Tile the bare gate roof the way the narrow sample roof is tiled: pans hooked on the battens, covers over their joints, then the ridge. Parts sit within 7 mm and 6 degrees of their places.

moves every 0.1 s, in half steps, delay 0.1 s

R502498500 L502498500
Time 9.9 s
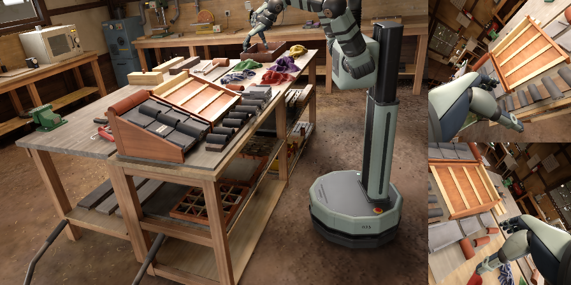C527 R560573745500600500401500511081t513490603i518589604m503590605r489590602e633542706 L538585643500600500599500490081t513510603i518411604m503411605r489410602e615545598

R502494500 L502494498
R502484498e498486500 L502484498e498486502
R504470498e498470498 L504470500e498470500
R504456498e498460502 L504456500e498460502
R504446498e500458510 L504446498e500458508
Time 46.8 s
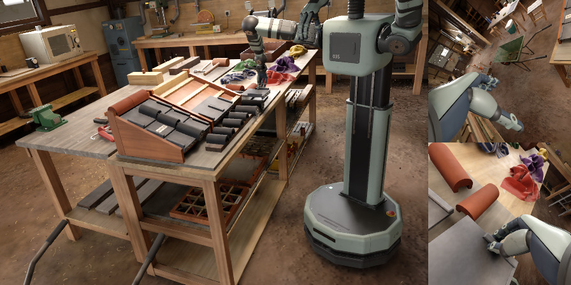C527 R549661738473595486546525585006t514526606i518545606m504545605r490544602e539562675 L570555523500600500579499562081t513510603i518411604m503411605r489410602e656515543

R455408469506514514500i497475486m501488494
R439420462508512512500
R427438456510508508500e511472412
R417452450510502506500
R411468447512498502500
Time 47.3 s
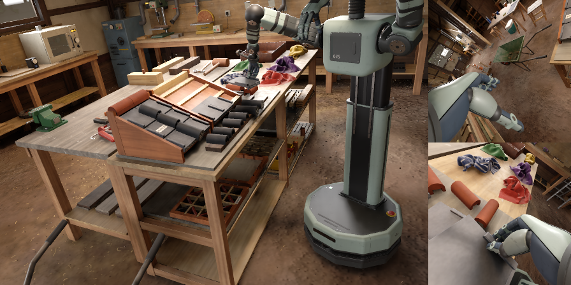C527 R533641728463593498553523582006t514526606i518545606m503545605r490543602e542548655 L570555523500600500579499562081t513510603i518411604m503411605r489410602e656515543

R409482449514494498500
R415494454514490494500
R425502460512486492500
R447504470510488494500
R470502483506492496500
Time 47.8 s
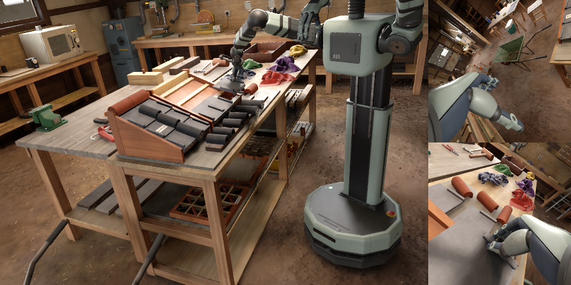C527 R510639716467594507546510588006t514526606i518545606m503544605r490543602e543552638 L570555522500600500579499562081t513510603i518411604m503411605r489410602e656515543

R488498492502494498500
Re498510494
hold
R504496500
hold
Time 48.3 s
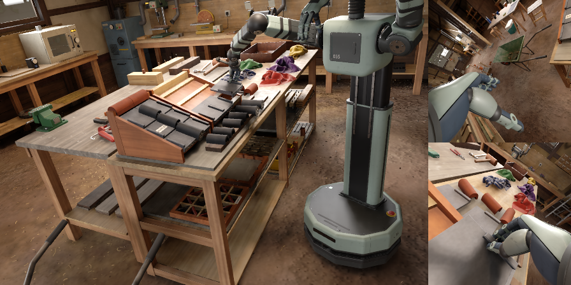C527 R507640714468595508543507590006t514526606i518545606m503545605r490543602e542556634 L570555523500600500579500562081t513510603i518411604m503411605r489410602e657515543

R504496502502498504500
R502496502506494506500
R500506500506494504500t503543474
R498518500504496502500
R494524500
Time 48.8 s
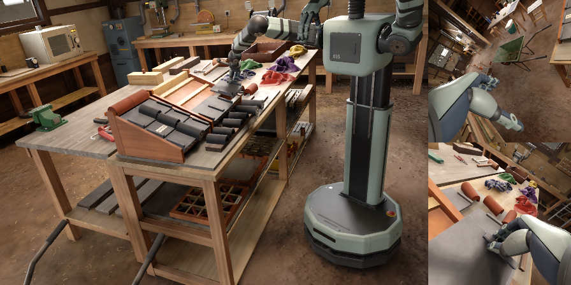C527 R506641715466593511540504591006t514526606i518545606m503545605r490543602e542557633 L570555523500600500579499562081t513510603i518411604m503411605r489410602e657515543

R492524500
R494520496496498502500
R496512492
R498504492502500500500
R498498492510502496500
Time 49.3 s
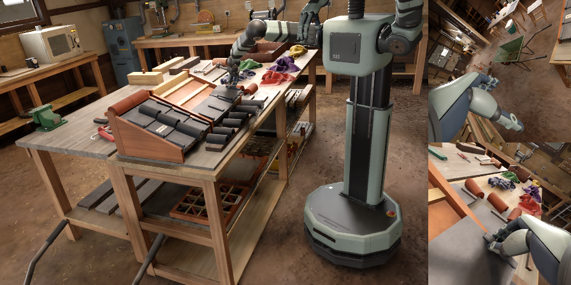C527 R504648714466593510539504592006t514526605i518545606m503545605r490544602e540562634 L570555523500600500579499562081t513510603i518411604m503411605r489410602e657515543

R498496494516502492500
R498498496518502493500
R500500498518502491500
R500500498516502490500t504542475i497473484m501487492
R500506502508500496500
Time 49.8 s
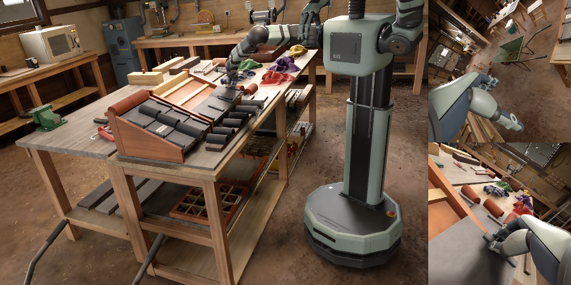C527 R503647713473593524540488591006t514528605i518546606m503546606r490545603e541568628 L570555522500600500579499562081t513510603i518411604m503411605r489410602e656515543

R502512504498496502500t503540476m501485491r501493497
R506512504494494504500
R506510502494494504500
R508508500
R512508496498498502500
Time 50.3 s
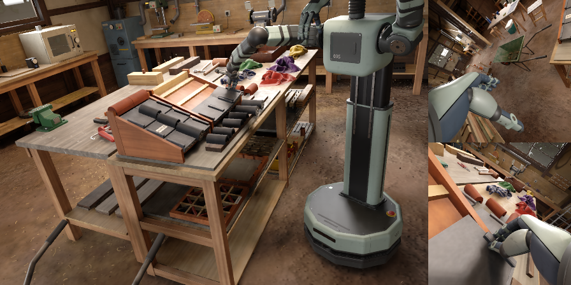C527 R503650714470593521537491593005t514528605i518546606m503546606r490546603e540569629 L570555523500600500579500562081t513510603i518411604m503411605r489410602e656515544

R512510496502498504500
R508512498506498510500
R506508500508500512500
R506506500506500510500
R504502500504500506500
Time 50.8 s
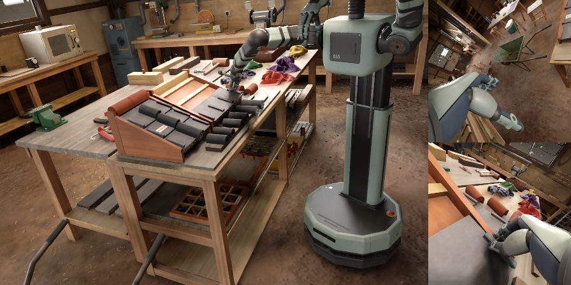C527 R505652714463590522536492593005t514528605i518547607m502546606r490545603e541571627 L570555523500600500579499562081t513510603i518411604m503411605r489410602e656515544

R502500500
hold
hold
R502496500498500502500
Rt502539477i497471483m502485491
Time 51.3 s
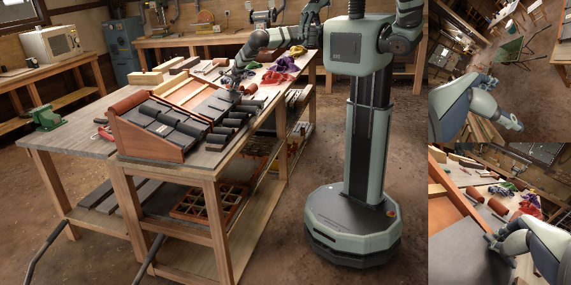C527 R505653714461589522536492593005t514528605i518547607m502546606r490545603e541572627 L570555523500600500579499562081t513510603i518411604m503411605r489410602e656515544

R502496500502500500500
hold
R502500500t502535482i498475486m501487492
Rt500516495i499489496m501494497r500498499
Rt499500500i500501500m499500500r500501500
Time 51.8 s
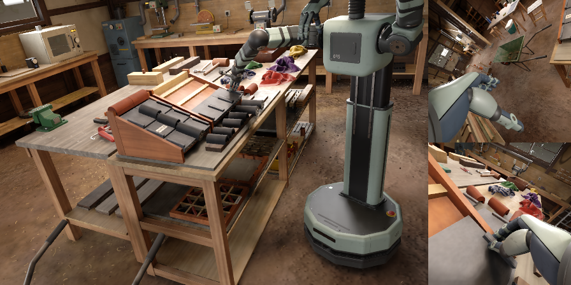C527 R505653714461590521536493593006t514528605i518546606m506546606r490545603e541571627 L570555522500600500579499562081t513510603i518411604m503411605r489410602e656515544

Rt499500500m496501500
Rt500500499i500501500m498501500r500501500
Rt500500499i500501500m499502500r500501500
Rt500499499i500502499m499503500r500503500
Rt500497499i500506499m500508500r500507500
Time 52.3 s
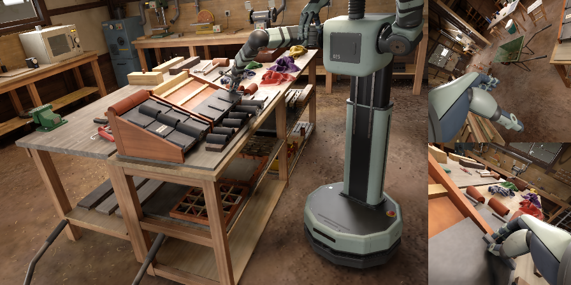C527 R504653714461589522536493593010t514525605i518549607m503547606r490546603e541572627 L570555522500600500579499562081t513510603i518411604m503411605r489410602e656515544

Rt500494499i500508499m500512499r500508499
Ri500508500m501513499r500508499
Rt499497501i500505500m501506500r500507500
Rt499500501m500501501
Rm500498500
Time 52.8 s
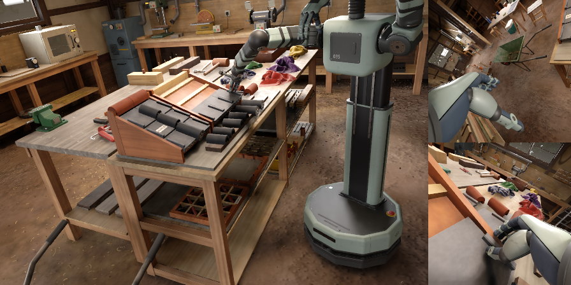C527 R504653714461589522536493593027t513519604i518558606m503560605r490557602e541572627 L570555523500600500579499562081t513510603i518411604m503411605r489410602e656515544

Rt500502500
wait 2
R504488500504502500500
R504476500
R502458498502500498500
R502444498
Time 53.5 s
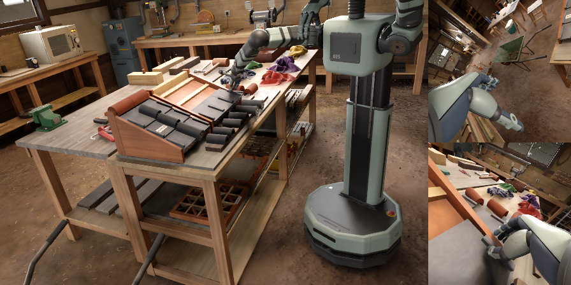C527 R504651714461589524537491593024t513521605i518558606m503558605r490558602e542571626 L570555523500600500579499562081t513510603i518411604m503411605r489410602e656515544

R504432500
R504430500
R504444500
R502464500e508486492
R502482500e504498492
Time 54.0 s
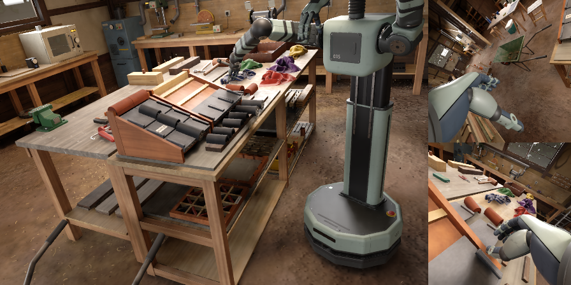C527 R505635714462589524536490593024t513521605i518558606m503558605r490558602e545559625 L570555523500600500579499562081t513510603i518411604m503411605r489410602e656515544

hold
hold
hold
hold
B497494502
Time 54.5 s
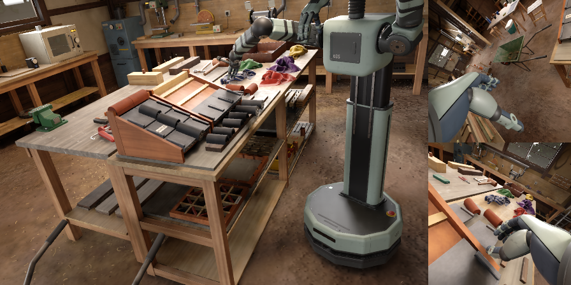C527 R505633714462589524536490593024t513521605i518558606m503558605r490558602e546559624 L570555523500600500579499562081t513510603i518411604m503411605r489410602e656515543

B492483507
B486470512
B481459516
B477451518
B474446521
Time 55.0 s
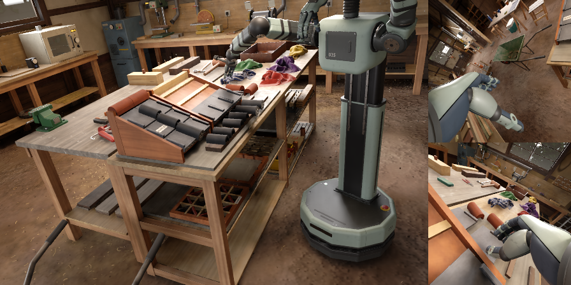C527 R498633722461589523533490594024t513521605i518558606m503558605r490558602e543559633 L571555533500600501576499565081t513510603i518411604m503411605r489410602e657515556

B474445522
B475446521
B477451519
B480458517
B484467513
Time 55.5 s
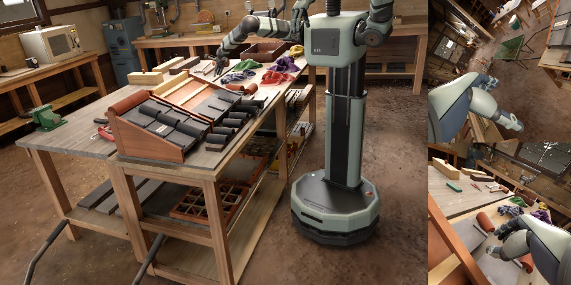C527 R483633741460589520525490596024t513521605i518558606m503558605r490558602e535559655 L570555559500600500571499570081t513510603i518411604m503411605r489410602e654515587

B490478508
B495490504
hold
R504494494502500502500
hold
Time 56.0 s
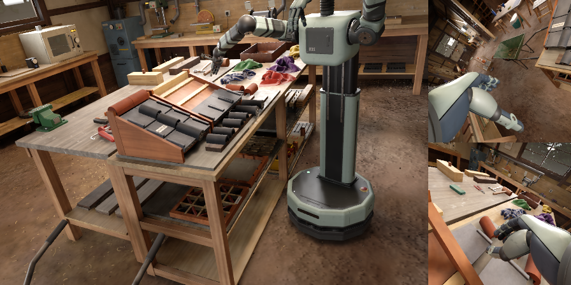C527 R479633745459589519523490597024t513521605i518558606m503558605r490558602e533559662 L570555565500600501569499572081t513510603i518411604m503411605r489410602e653515597

R502502506
hold
hold
hold
hold
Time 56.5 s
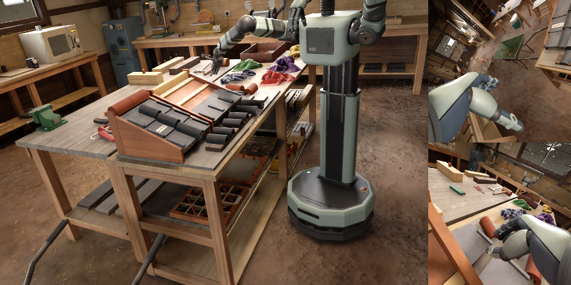C527 R479633746459589519523490597024t513521605i518558606m503558605r490558602e532559662 L570554566500600500569500572081t513510603i518411604m503411605r489410602e653515598

hold
R510502502496502500500
R520510509490504498500
R538520515484506498500
R553532520480510495500
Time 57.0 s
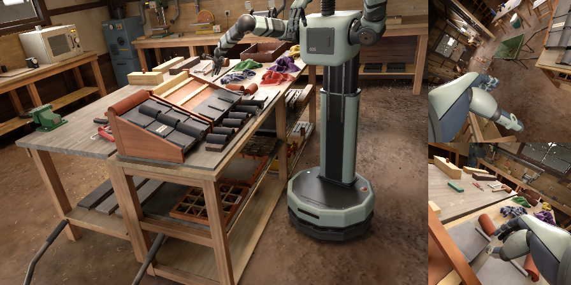C527 R482635746460590516525494597024t513521605i518558606m503558605r490558602e532558664 L570555565500600501569499572081t513510603i518411604m503411605r489410602e653515598

R565542524474512493500
R571550526472512491500
R573556530470510489500
R569558530470510487500e468508573
R559556530474510487500
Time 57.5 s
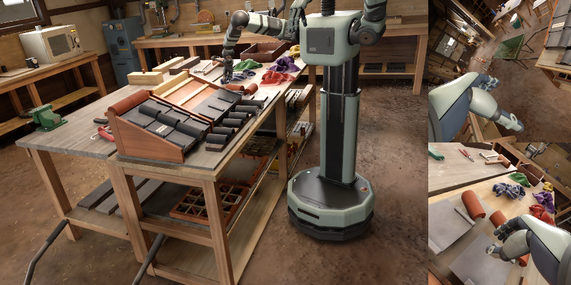C527 R500648753468595497535515592024t513521605i518558606m503558605r490558602e526554677 L570555565500600501569499572081t513510603i518411604m503411605r489410602e653515598

R549548525478508487500
R534534517484504492500
R520518511490502494500
hold
R506500500498500500500
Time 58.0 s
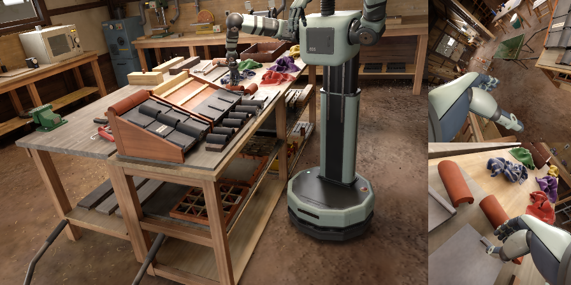C527 R509658758476596483542525587024t513521605i518558606m503558605r490558602e520558693 L570555565500600500569499572081t513510603i518411604m503411605r489410602e653515598

hold
hold
R502508502500502500500
R504522504
R504534504
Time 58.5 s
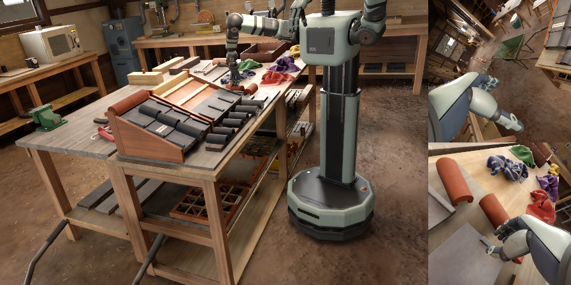C527 R509660758476596483542526587024t513521605i518558606m503558605r490558602e520558694 L570555565500600501569499572081t513510603i518411604m503411605r489410602e653515598

R502540502
R504538502
R504530502
R504522500
R502514498
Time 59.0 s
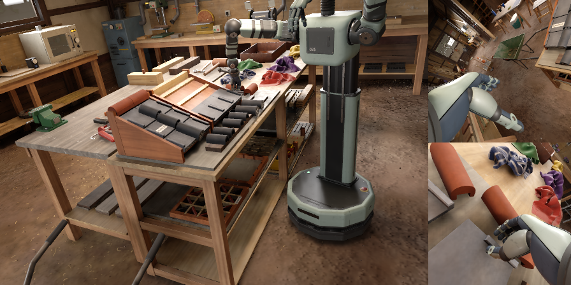C527 R510670759476596483543526587024t513521605i518558606m503558605r490558602e517565697 L570555565500600501569499572081t513510603i518411604m503411605r489410602e653515598

hold
hold
Rt500503500i500497500m500499501r500498500
Rt500506500i500494500m500496501r500495500
Ri500494500m500495500r500495500
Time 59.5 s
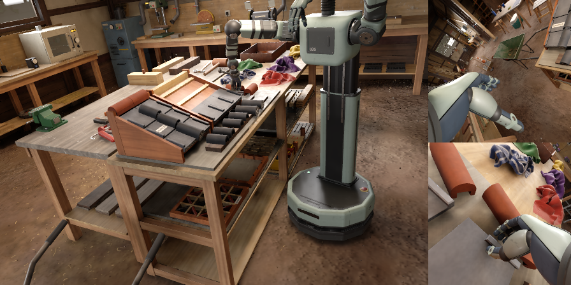C527 R509671759476596483542526587024t513521605i518557606m503557605r490557602e517566697 L570555565500600501569499572081t513510603i518411604m503411605r489410602e653515598

Rt500507500i500493500m500494500r500495500
Rt500508499i500493499m500494499r500494500
Rt500509499i500493500m500494500r500495500
Rt500510499i500494500m500494500r500494500
Ri500499500m500495500r500494500
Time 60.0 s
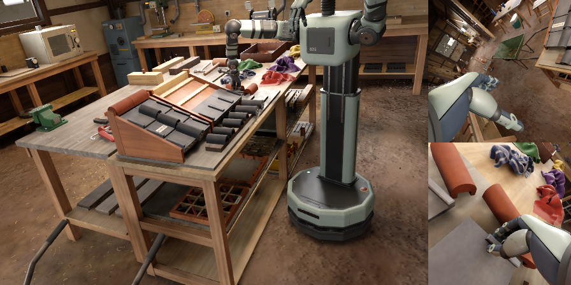C527 R509670759476596483542526587012t513523606i518548606m503549605r490549602e517566697 L570555565500600501569499572081t513510603i518411604m503411605r489410602e653515598

Rt500511499i500500499m500500499r500494500
Rt501521493i499489496m500496498r500497499
Rt504535483i498480491m501491495r501494497
Rt506544473i498474487m501487494r501492496
hold
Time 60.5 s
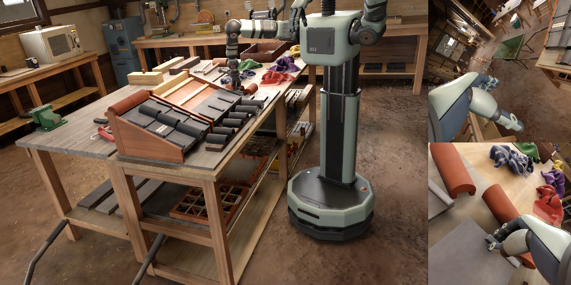C527 R510670759476596483542526587007t513526606i518545606m504546605r489546603e517566697 L570555565500600501569499572081t513510603i518411604m503411605r489410602e653515598

Ri497474486
Rt506543474
hold
hold
R502494500
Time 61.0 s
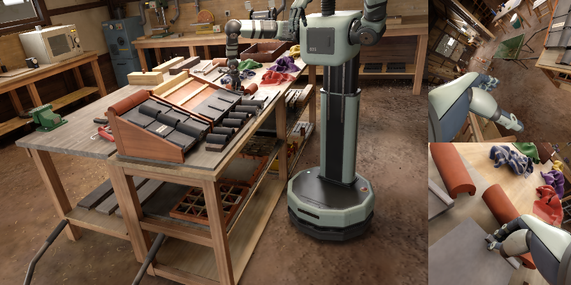C527 R510670759476596484542526587006t514526605i518545606m504545605r489545602e517566697 L570555565500600501569499572081t513510603i518411604m503411605r489410602e653515598

R502480500500502500500
R502458500504502504500
R506436500508502506500
R510412500510504510500e521450459
R510394500514506512500
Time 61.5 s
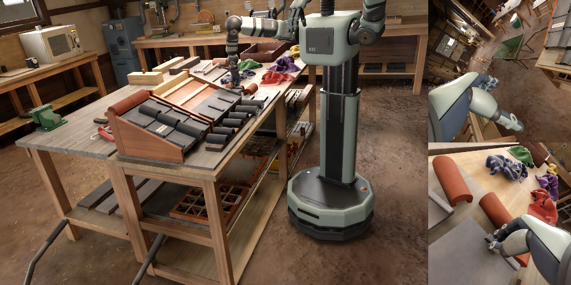C527 R510661759474596488543523587006t514526605i518545606m504545605r489544602e519561693 L570555565500600500569499572081t513510603i518411604m503411605r489410602e653515598

R506388496514506514500
R500392490514506514500
R493404478512506512500
R481416461510504510500t504543474
R468434439508504510500
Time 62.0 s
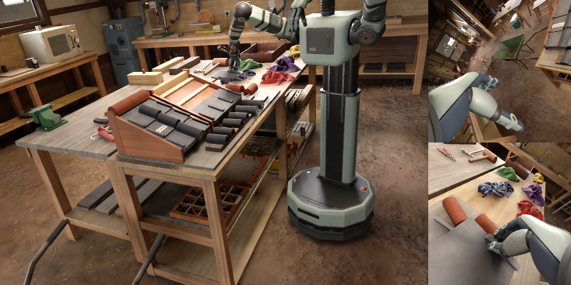C527 R508634756462593502546517587006t514526605i518545606m504545605r489544602e530545679 L570555565500600500569499572081t513510603i518411604m503411605r489410602e653515598

R456450423508502510500e552494421
R450466415508502508500
R447480410506502506500
R445492408504500506500
R445496408502498506500
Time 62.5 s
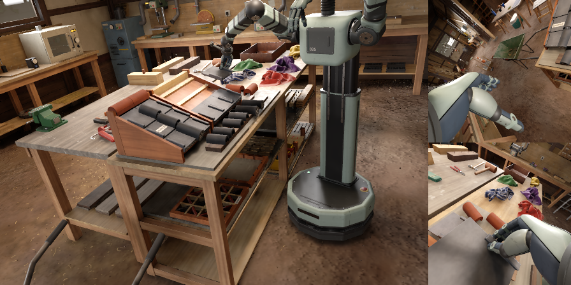C527 R495624734456589509546513588006t514526605i518545606m504545605r489544602e543543660 L570555565500600501569499572081t513510603i518411604m503411605r489410602e653515598

R445500408502498506500
R445504408
R445508408500498504500e503524482
R443510408498496504500
R443512410496496504500
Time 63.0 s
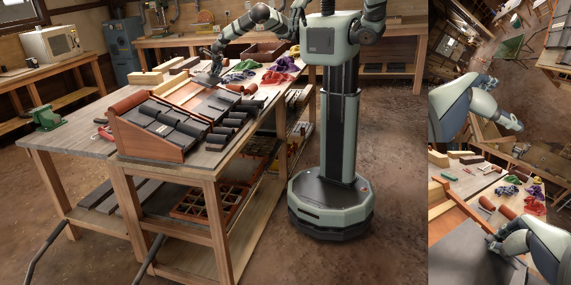C527 R479626709453588511544513589006t514526605i518545606m504545605r489544602e548547652 L570555565500600500569499572081t513510603i518411604m503411605r489410602e653515598

R445512412496496502500
R445514412496496500500t504543475m500490495r502493497
R445516412494494500500
R448518420492494500500e463524523
R454516429492494500500e463524525
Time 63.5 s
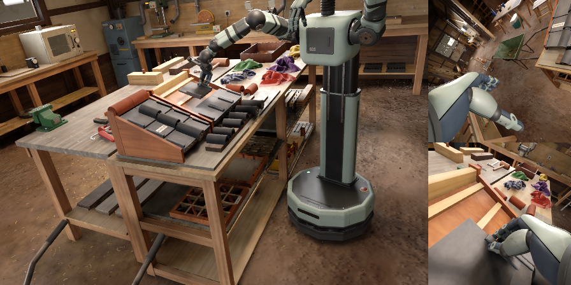C527 R463631685453588506541516590006t513526605i518545606m503545605r490545602e543553653 L570555565500600501569499572081t513510603i518411604m503411605r489410602e653515598

R467510449494494500500
R483506467494496500500
R496500486
R502496496498498502500
hold
